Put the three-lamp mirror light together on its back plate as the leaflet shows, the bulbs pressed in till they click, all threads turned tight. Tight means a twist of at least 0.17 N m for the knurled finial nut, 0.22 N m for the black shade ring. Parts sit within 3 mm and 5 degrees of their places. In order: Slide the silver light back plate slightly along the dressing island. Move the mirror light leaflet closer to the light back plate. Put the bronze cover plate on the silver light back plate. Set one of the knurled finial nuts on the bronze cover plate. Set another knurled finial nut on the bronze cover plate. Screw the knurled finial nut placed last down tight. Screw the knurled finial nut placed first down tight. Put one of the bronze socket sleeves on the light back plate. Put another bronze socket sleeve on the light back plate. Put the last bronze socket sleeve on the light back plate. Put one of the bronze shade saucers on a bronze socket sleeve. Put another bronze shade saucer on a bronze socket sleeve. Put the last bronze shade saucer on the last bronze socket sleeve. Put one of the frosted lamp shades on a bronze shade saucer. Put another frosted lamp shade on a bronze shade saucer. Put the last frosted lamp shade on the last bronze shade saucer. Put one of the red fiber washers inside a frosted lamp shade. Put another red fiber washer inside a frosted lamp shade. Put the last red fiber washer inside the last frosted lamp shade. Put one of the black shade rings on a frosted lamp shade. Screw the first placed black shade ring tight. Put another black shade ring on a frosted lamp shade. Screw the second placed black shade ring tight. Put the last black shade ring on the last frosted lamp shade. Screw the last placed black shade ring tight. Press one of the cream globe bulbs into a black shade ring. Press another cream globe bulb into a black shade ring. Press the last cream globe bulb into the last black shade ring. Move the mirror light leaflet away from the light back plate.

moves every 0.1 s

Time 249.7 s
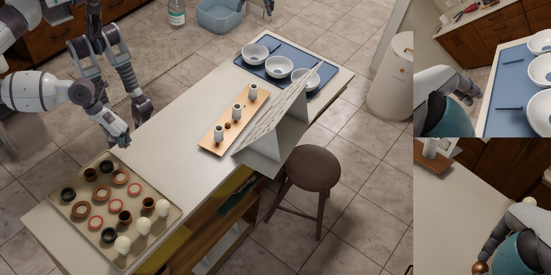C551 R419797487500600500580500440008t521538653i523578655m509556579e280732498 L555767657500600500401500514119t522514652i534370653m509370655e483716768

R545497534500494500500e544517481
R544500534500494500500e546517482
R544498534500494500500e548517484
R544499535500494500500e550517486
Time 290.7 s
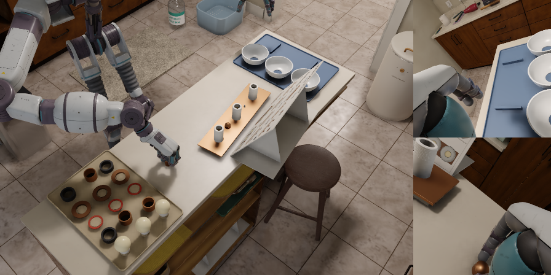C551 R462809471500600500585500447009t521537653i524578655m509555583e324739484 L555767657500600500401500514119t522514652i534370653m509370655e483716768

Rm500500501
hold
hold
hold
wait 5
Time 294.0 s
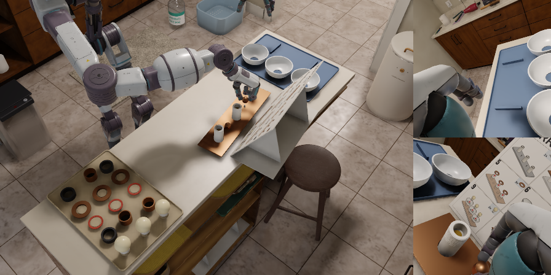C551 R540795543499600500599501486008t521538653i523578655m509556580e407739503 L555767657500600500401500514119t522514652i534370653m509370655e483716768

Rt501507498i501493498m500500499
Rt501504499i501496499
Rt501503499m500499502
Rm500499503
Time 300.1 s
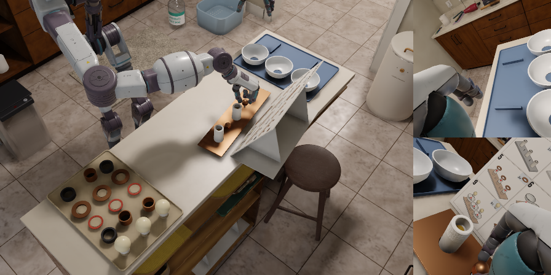C551 R540799543500600500599500485009t522537653i523578655m509555583e406742503 L555767657500600500401500514119t522514652i534370653m509370655e483716768

R500510500
R500509500e500502501
R500506500
hold
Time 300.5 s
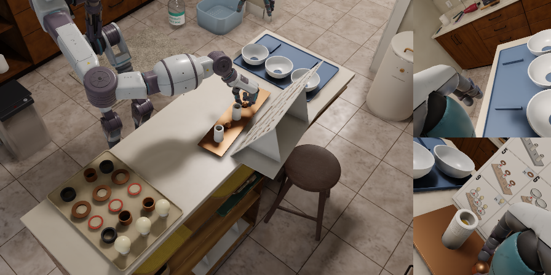C551 R540802543500600500599500485009t522537653i523578655m509555583e406743504 L555767657500600500401500514119t522514652i534370653m509370655e483716768

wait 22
Rt499504499i500496499m500500501
hold
hold
Ri501495499
Ri501496499
hold
hold
hold
hold
hold
hold
R500501500500519500500e505512508
R500501500500538500500
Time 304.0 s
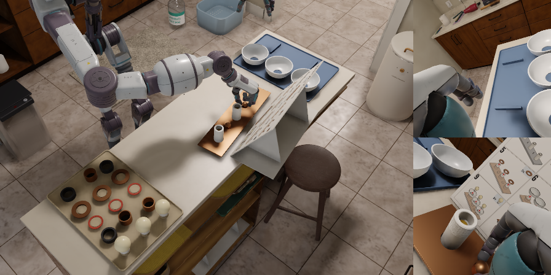C551 R540803543500600500597500477009t521537653i524578655m509555583e407745505 L554767657500600500401500514119t522514652i534370653m509370655e483716768

R500501500499550500500t500504499
R501501500498554501500i500494499m500500499e534510531
R500501500498543501500t500502500i500497500
R500500500498522501500t499500500i500501500m500500501
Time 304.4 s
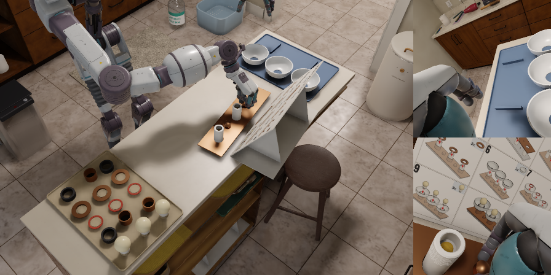C551 R540803543501600501561500421008t521538653i524578655m509555583e417751515 L555767657500600500401500514119t522514652i534370653m509370655e483716768

Rt500499500m500500501
Rt500499500i500501500
Rt500499500i500501500
Rt500499500i500501500
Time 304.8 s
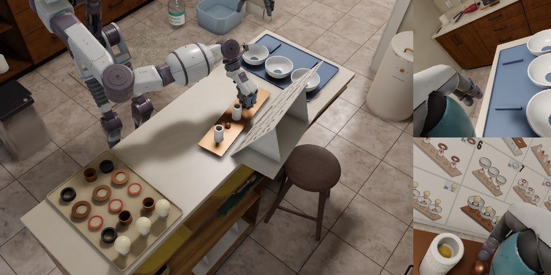C551 R540803542500600500557500418011t521536653i524580655m509555584e418751516 L554767657500600500401500514119t522514652i534370653m509370655e483716768

hold
hold
Ri500501500m500500501
Rt500499500i499501500m500499505
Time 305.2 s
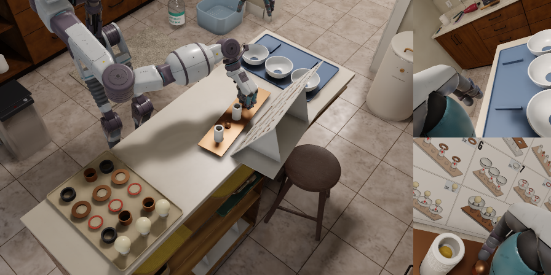C551 R540803543500600500557500418012t521536653i524581655m509555584e419750516 L555767657500600500401500514119t522514652i534370653m509370655e483716768

Ri499501500m499499506
Rm499500506
Rt501499501i500501500m500500503
Rm500500503
Rt501499500m500500502
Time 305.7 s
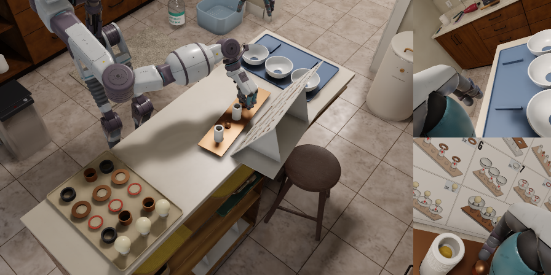C551 R540803543500600500557500418014t521534653i523582655m509554591e419750516 L555767657500600500401500514119t522514652i534370653m509370655e483716768

hold
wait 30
Rt500499500i500502500m500500501
Rt500489502i500514502m499501511
Rt500472503i503529503m498518542
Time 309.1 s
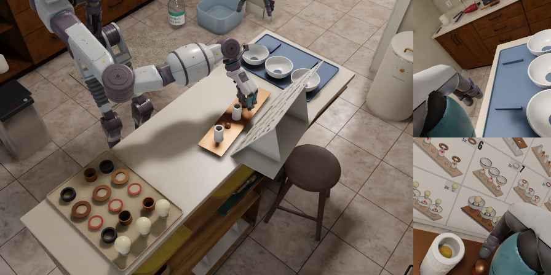C551 R540803543500600500557500418026t521527654i523592657m508554601e419750516 L555767657500600500401500514119t522514652i534370653m509370655e483716768

Rt500461500i507538499m499544556
Rt501467497i507529497m501569545
Rt500479496i507518496m502557519
Rm502531502
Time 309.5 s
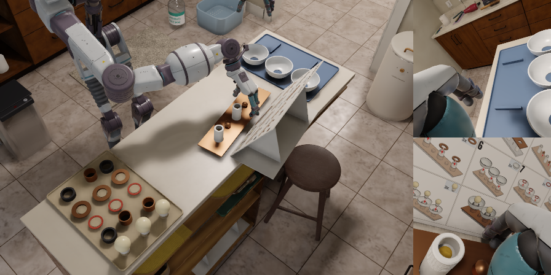C551 R540803543500600500557500418117t521488652i532628654m508623656e419750516 L555767657500600500401500514119t522514652i534370653m509370655e483716768

Ri503503499m501512499
hold
hold
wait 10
R500501501t500506501i500499500m500499499
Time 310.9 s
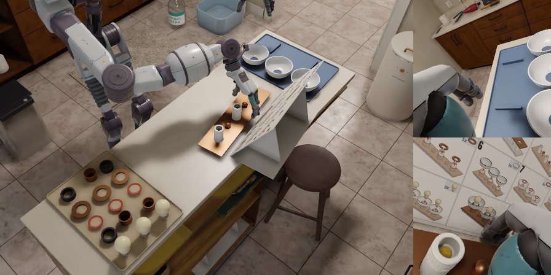C551 R540803543500600500557500418119t521486652i534628654m509630655e419750516 L555767657500600500401500514119t522514652i534370653m509370655e483716768

Rt500510501i500495500m500495499
R500501501t500512501i500493500m500492500
Rt500511501i500494499m500490501
Rt500510500m500489500
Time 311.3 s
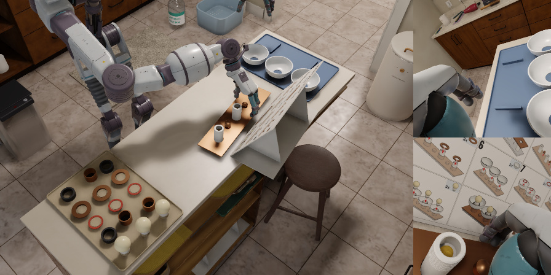C551 R540803543500600500557500418097t521501653i533617655m509620655e419751517 L555767657500600500401500514119t522514652i534370653m509370655e483716768

Rt500511500i500495499m500489500
Rt500511500i500493500m500490500
Rt500511500i500490500m500490500
Rt500510500i500489500m500489500
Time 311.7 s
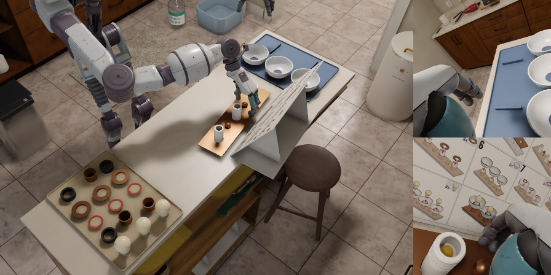C551 R540803543500600500557500418072t521514653i533607655m509607655e419751517 L555767657500600500401500514119t522514652i534370653m509370655e483716768

Rt500509500i500490500m500489500
Rt500508500i500490500m500489500
Rt500508500i500490500m500489500
Rt500508500i500490500m500489500
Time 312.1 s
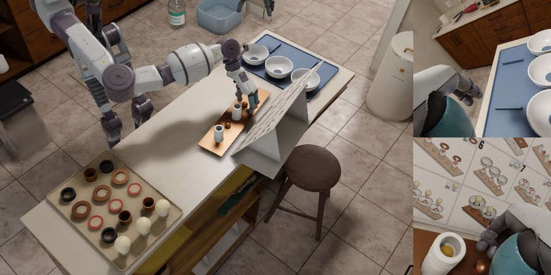C551 R540803543500600500557500418048t521525653i533594655m509592655e419751517 L555767657500600500401500514119t522514652i534370653m509370655e483716768

Rt500509500i500490500m500489500
Rt500509500i500489500m500495500
Rt500503500i500494500m500495500
Rt500503500i500495500m500496500
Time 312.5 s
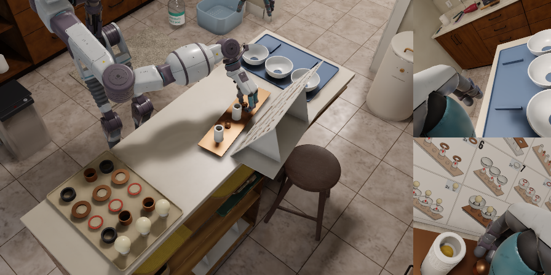C551 R540803543500600500557500418030t521533653i533583655m509584655e419751517 L555767657500600500401500514119t522514652i534370653m509370655e483716768

Rt500501499i500497499m500498499
Rt500508499i500495499m500497499
Rt500502500i500499500m500499500
Rt500503500i500498500m500498500
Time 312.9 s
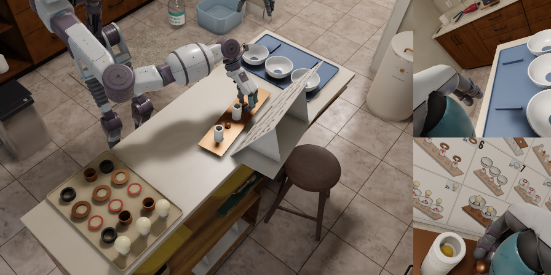C551 R540803543500600500557500418022t522537653i533579655m509580654e419751517 L555767657500600500401500514119t522514652i534370653m509370655e483716768

Rt500498500i500502500m500500501
Rt500498500
Rm500501500
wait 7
R500500500500497500500
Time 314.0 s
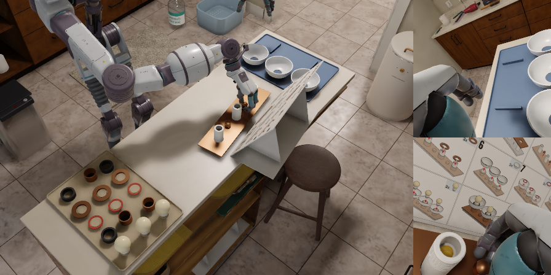C551 R540803543500600500557500418025t521535653i533581654m509581654e419751517 L555767657500600500401500514119t522514652i534370653m509370655e483716768

R500500500500478500500e485495484
R499500499501458500500
R498500498501450500500e468488469
R498499498501450499500e474480473
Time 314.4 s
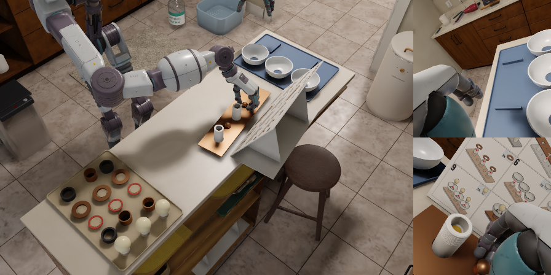C551 R540803543499600499592501460025t521535653i533581654m509581654e411748508 L554767657500600500401500514119t522514652i534370653m509370655e483716768

R499499499502455499500t500503500i500497500m500497500e482474478
R500499499502461499500t500504500i500496500m500495500e488479485
R500499500502465499500t500504500i500496500
R501498499502476499500t500504500i500496500m500501500e496504498
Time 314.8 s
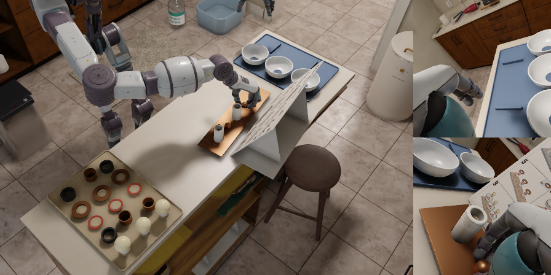C551 R540803543500600498599501514019t522538653i533577654m509577655e406739502 L555767657500600500401500514119t522514652i534370653m509370655e483716768

R501499500502502499500t500503499i500499500m500499499e496524505
R500500501502526500500t500509497i500497499m500496498e497535510
R500500501501539500500t501515495i499495498m500492497
R501500501499544500500i499494498
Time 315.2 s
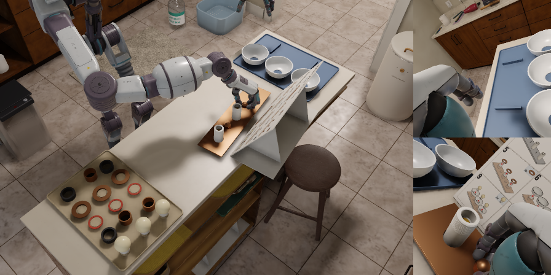C551 R539803543500600501598501478015t521541652i533576654m509577654e405750505 L554767657500600500401500514119t522514652i534370653m509370655e483716768

R502499500498548500500i499493498m500492498
R502499500499551500500e529509528
R502499500499554501500t501509498i499496499m500495499e537501532
R502500501498555501500t500503499i500499500m500499499e545480531
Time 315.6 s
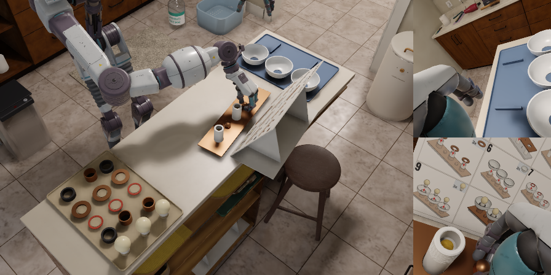C551 R540803543500600502559502419015t521540653i533575654m509576654e415753515 L554767657500600500401500514119t522514652i534370653m509370655e483716768

R501500501498547501500t500501500i500501500m500501500e541475528
R501499500498511501500t500500499i500501500m500501500
R500499500499472501500t501500500i500502500m500501500
R498500498499450500500t501499500i500502500m500500499
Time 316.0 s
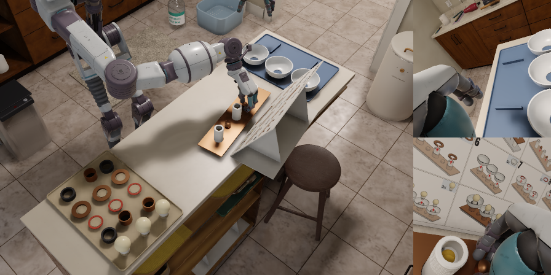C551 R540803543499600500551501414019t521539652i534576654m509579655e421747517 L555767658500600500401500514119t522514652i534370653m509370655e483716768

R498499498500445499500
R498499499501448499500
R500499500502452499500t499498501i500501501m500501501e473491476
R500499500502456499500m500497501e482482481
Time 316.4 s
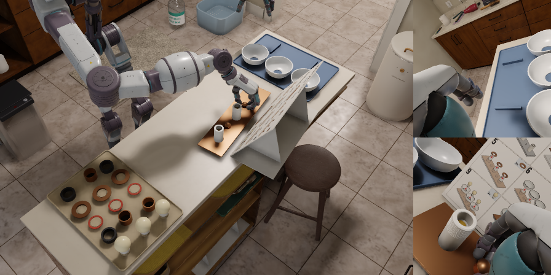C551 R540803543499600499597501478022t522537653i534579655m509580654e408744505 L555767657500600500401500514119t522514652i534370653m509370655e483716768

R500498499502461499500t500502500i500499500m500499500
R499499498502465499500t501511497i499495498m500495498e494490493
R500500499502479499500t501517496i499492498m499493497e496505499
R501499500501505499500t501515496i499493498e496525505
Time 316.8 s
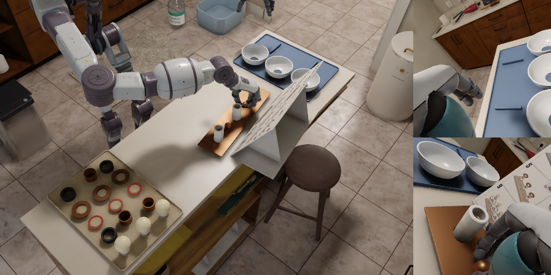C551 R539803543500600499599500516016t523540653i533576654m509577654e405740502 L554767657500600500401500514119t522514652i534370653m509370655e483716768

R501500501501527500500e498535510
R501500501501539500500t500514496m500494498
R502499501500544500500
R502499500499547500500
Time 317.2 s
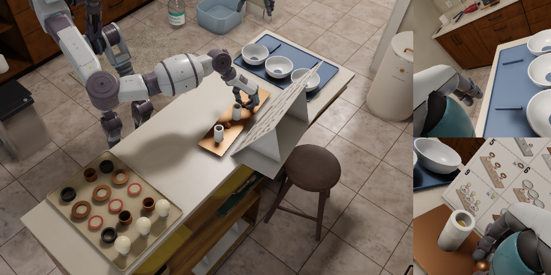C551 R540803543500600501593500462015t522541653i533575654m509577654e407751507 L554767657500600500401500514119t522514652i534370653m509370655e483716768

R502500500499551501500e529508527
R502500500498554501500t501510497i499496499m500495498e537500532
R502500501498554501500t500503500i500499500m500499500e544479531
R501500500498547501500t500499500i500501500m500501500e540475528
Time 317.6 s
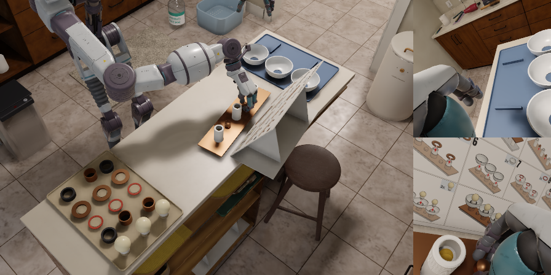C551 R540803543501600501543501410016t521540653i534575654m509578654e420751518 L555767657500600500401500514119t522514652i534370653m509370655e483716768

R501499499498511501500
R500500500498472501500t501499500i500501500m500501500
R498499499499450500500i500502500
R497499498501446499500t500498500m500502500
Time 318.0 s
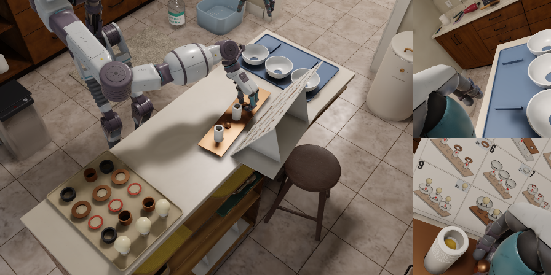C551 R540803543499600499566500425019t522538653i533577654m509579654e417746513 L555767657500600500401500514119t522514652i534370653m509370655e483716768

R498499498502448499500e466493469
R500499500502452499500t499500500i500502501m501500500
R501499501502457499500t499504500m500496500e483484482
R500499499502462499500i500501500m500495500
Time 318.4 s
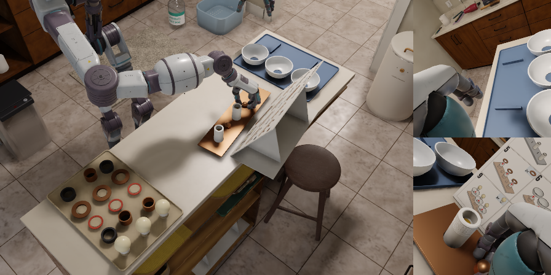C551 R540803543499600498600501492020t521538653i533579655m509578655e407741504 L555767657500600500401500514119t522514652i534370653m509370655e483716768

R500499498502464499500t500501500i500499500m499500500e494489493
R500500499502478499500t500507498i500496499m500498499e496504499
R501499500501505499500t501513496i499493498m500495497e496525505
R501501501501528500500t501517495i499493498m500494497e497536510
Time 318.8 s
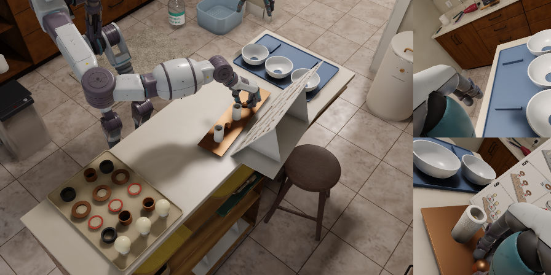C551 R539803543500600500600500506016t521540653i533576654m509577654e405743503 L554767657500600500401500514119t522514652i534370653m509370655e483716768

R501500501501539500500t501515495
R502499501500544500500t502515496i499494499m500493498
R502500501499547500500
R503500500499551501500i499494498e530508527
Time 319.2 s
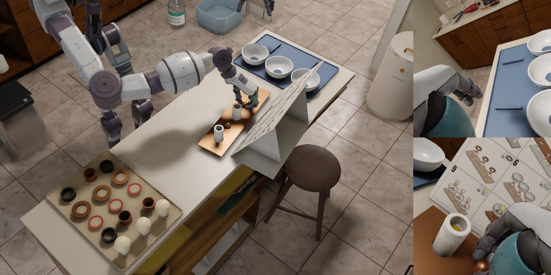C551 R539803543500600501589500454015t521541653i533575654m509577654e408752509 L554767657500600500401500514119t522514652i534370653m509370655e483716768

R502500501498554501500t502511497i499496498m500495498e538500532
R502500501498555501500t500503499i500499499m500499499e544479532
R502499500498550501500t500500499i500501500m500501500e543475532
R501499500498533501500t500499500
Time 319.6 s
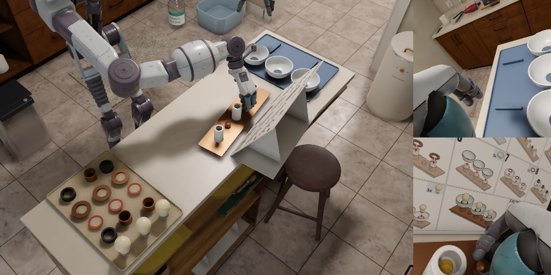C551 R540803543501600501529501404018t520539653i533576654m509578654e424747520 L555767657500600500401500514119t522514652i534370653m509370655e483716768

R500500500t501500500i500502501m500501500
Rt501499500m500501500
Rt501498500i500503500m500502500
Ri500502500m500501500
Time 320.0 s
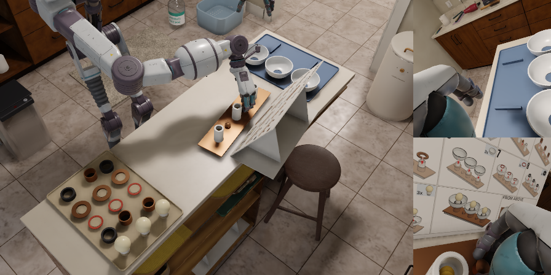C551 R540803543500600500524500403021t521537653i534578654m509580654e427747523 L554767657500600500401500514119t522514652i534370653m509370655e483716768

Ri500501500
Rm500499500
Rt500499500i500501500
Rm500500501
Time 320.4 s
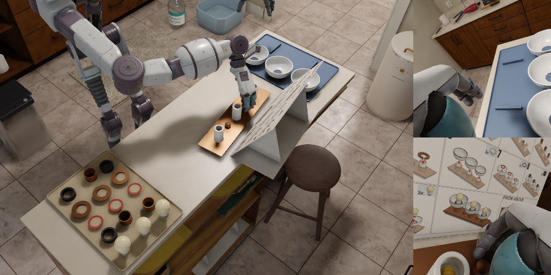C551 R540803543500600500524500403023t521536653i534580654m509580654e427747523 L555767657500600500401500514119t522514652i534370653m509370655e483716768

Rm500501500
hold
hold
hold
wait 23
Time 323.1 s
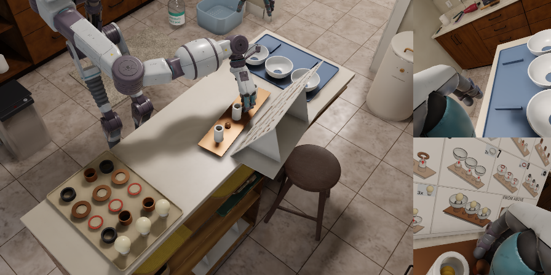C551 R540803543500600500524500403024t521536653i534580654m509581654e427747523 L555767657500600500401500514119t522514652i534370653m509370655e483716768

R500500500500478500500e485493481
R500500500500457500500
R498499498501446500500t500499500e461489457
R497500499502445499500
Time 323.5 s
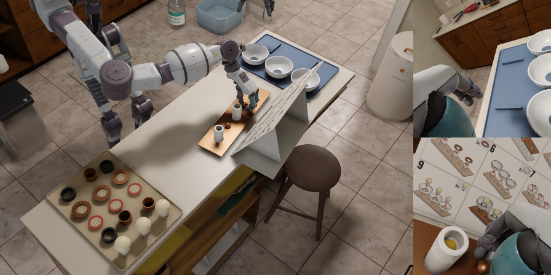C551 R540803543499600499573500432025t521535653i534580654m509581654e418744513 L554767657500600500401500514119t522514652i534370653m509370655e483716768

R498499498502448499500e466489468
R499499499502452499500e474481475
R500499499502457499500t500503500i500497500m500497500e484474481
R500500499502462499500t500504500i500496500m500496500
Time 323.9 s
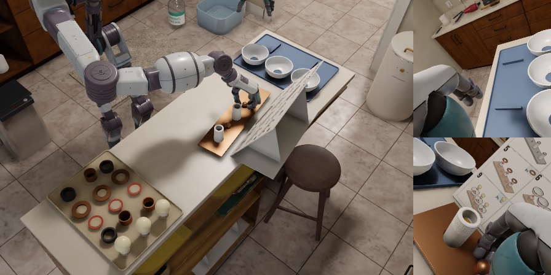C551 R540803543499600498600501491022t521536653i534579654m509580654e408736503 L555767657500600500401500514119t522514652i534370653m509370655e483716768

R500499499502465499500i500496500m500496500e494491493
R500499499502477499500t500504500i500497500m500501500e495504498
R501499499501502499500t500503499i500499499m500498499e495522503
R500500501501525500500t501509497i499497498m499496498e495541509
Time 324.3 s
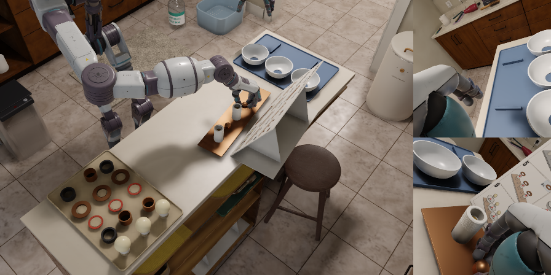C551 R540803543500600499600500508018t521538653i534576654m509578654e406738502 L554767657500600500401500514119t522514652i534370653m509370655e483716768

R501501501500537500500t501513496i499495498m499493498e500544514
R501500500500542500500t502514496i499494499m499493498
R502499500499545500500
R502500500498549500500m500493497
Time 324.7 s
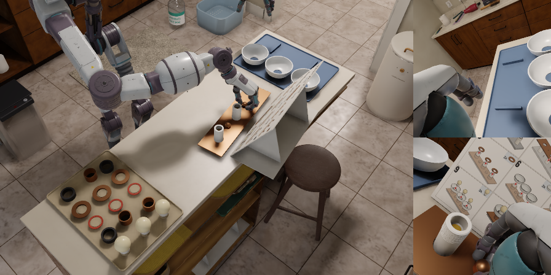C551 R540803543500600501587501450015t521540652i533575654m508577654e408751508 L554767657500600500401500514119t522514652i534370653m509370655e483716768

R502500501498553501500t501511497m500494498e535506533
R502500501498555501500t500505499i500498499m500498499e543483532
R502500501498551501500t500500499i500501500m500501500e544472531
R501499500498519501500t501499500m500501500
